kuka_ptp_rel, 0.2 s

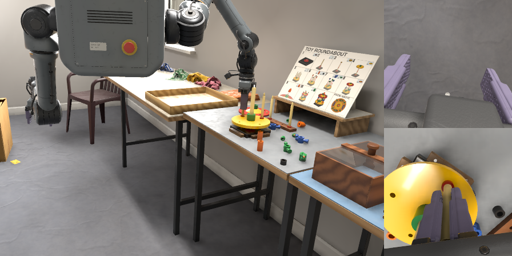R joints 124 13 131 119 34 10 -103, 304 -523 903, 0 0 -100, 94 -35 0, 11. L joints 7 4 23 93 4 -87 -28, 479 454 754, 21 11 -97, 1 -99 -11, 94. Torso joints 409. Base. Camera -1173 -177 1300, 94 -7 -32, -6 -100 4

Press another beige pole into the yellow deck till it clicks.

R: PTP_REL {A1 -0.04, A2 0.11, A3 -0.02, A4 -0.04, A5 0.07, A6 0.00, A7 -0.09}
R: GRIP(22.4)
L: PTP_REL {A1 -0.05, A2 -0.01, A3 0.04, A4 0.05, A5 -0.01, A6 -0.01, A7 -0.02}
